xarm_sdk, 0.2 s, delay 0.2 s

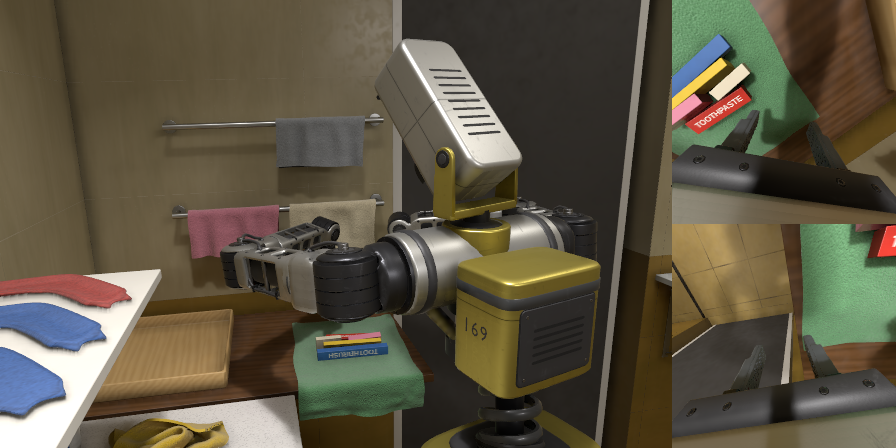R 502 -170 80, 8 -13 -99, 23 97 -11, 54. L 542 79 92, 20 9 -98, 90 38 22, 67. Base. Camera -528 501 571, 89 -41 -23, -42 -91 -3
right.set_servo_cartesian([501.6, -170.1, 79.9, -173.6, 6.3, 167.5])
right.set_gripper_position(419)
left.set_servo_cartesian([542.0, 78.8, 91.6, 167.5, -0.2, 113.2])
left.set_gripper_position(520)
base.move(0.0, 0.0, 0.0)

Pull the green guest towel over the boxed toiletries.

right.set_servo_cartesian([513.3, -167.0, 76.4, -172.5, 8.8, 158.3])
left.set_servo_cartesian([560.8, 84.8, 87.9, 166.5, 3.2, 130.0])
left.set_gripper_position(497)
base.move(0.1, 0.0, 0.0)
